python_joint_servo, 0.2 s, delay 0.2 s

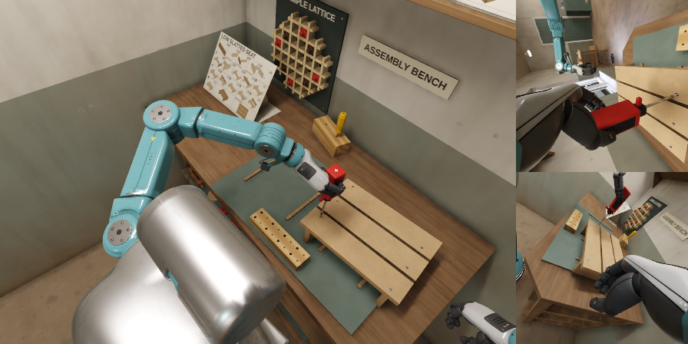R joints 90 81 -76 96 116 -71 -48, 451 -398 203, 0 0 -100, 51 86 0, 17, tips 15 30 124, 24 63 125, 7 63 125. L joints 116 41 -100 108 98 -29 -60, 540 30 304, 76 -25 -60, 34 94 4, 36, tips 14 -21 124, 23 -72 126, 6 -71 125. Torso joints 315. Base. Camera 21 -173 959, 47 44 -77, 68 -73 0
right.servo_j([1.563, 1.421, -1.318, 1.670, 2.032, -1.244, -0.837])
right.gripper.move(0.017)
right.move_thumb(0.015, 0.030, 0.124)
right.move_index(0.024, 0.063, 0.125)
right.move_middle(0.007, 0.063, 0.125)
left.servo_j([2.018, 0.713, -1.739, 1.888, 1.705, -0.505, -1.041])
left.gripper.move(0.036)
left.move_thumb(0.014, -0.021, 0.124)
left.move_index(0.023, -0.072, 0.126)
left.move_middle(0.006, -0.071, 0.125)
torso.move(0.315)
base.move(0.000, 0.000, 0.000)

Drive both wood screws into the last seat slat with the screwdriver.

right.servo_j([1.564, 1.418, -1.317, 1.667, 2.032, -1.246, -0.837])
right.gripper.move(0.018)
left.servo_j([2.005, 0.710, -1.747, 1.885, 1.700, -0.502, -1.044])
left.gripper.move(0.020)
left.move_thumb(0.020, -0.057, 0.111)
left.move_index(0.021, -0.052, 0.120)
left.move_middle(0.006, -0.053, 0.118)
